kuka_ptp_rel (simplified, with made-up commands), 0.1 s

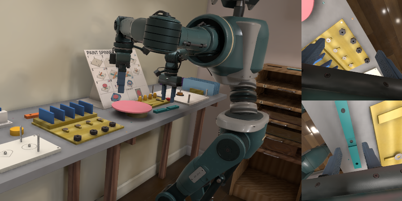R joints 78 23 -98 119 -106 85 14, 317 -34 59, 0 0 -100, 99 -12 0, 44. L joints 76 97 -72 133 -86 92 -101, 285 377 179, 0 0 -100, -68 73 0, 110. Torso joints 391. Base. Camera -336 1119 389, 53 -81 -25, -82 -57 10

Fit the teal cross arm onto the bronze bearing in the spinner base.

R: PTP_REL {A1 -0.92, A2 -0.13, A3 -0.82, A4 -0.61, A5 -1.26, A6 -0.72, A7 -0.12}
R: GRIP(35.9)
